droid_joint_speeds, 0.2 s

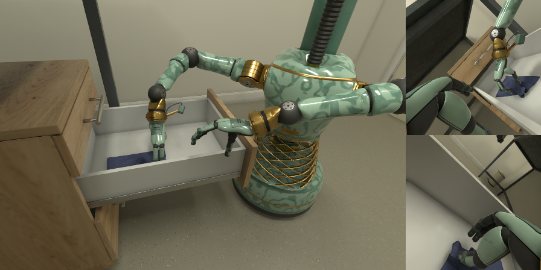R joints 137 75 25 90 -55 -38 -38, 418 -345 364, 1 1 -100, 87 50 1, 28, tips 13 19 104, 18 60 105, 4 60 105. L joints 116 2 66 89 54 15 -110, 422 -171 483, 22 -39 -89, -43 78 -45, 81, tips 13 10 103, 18 -89 104, 3 -89 105. Torso joints 131. Camera 804 -10 820, -73 -36 -59, -47 88 4

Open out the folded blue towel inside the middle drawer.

[-0.18, -0.03, 0.17, -0.16, 0.23, -0.12, -0.35, 0.63, 0.000, -0.007, 0.000, 0.000, 0.007, 0.000, 0.000, 0.000, 0.000, 0.00, 0.00, 0.00, 0.00, 0.00, 0.00, 0.00, 0.00, 0.000, 0.000, 0.000, 0.000, 0.000, 0.000, 0.000, 0.000, 0.000, 0.001]
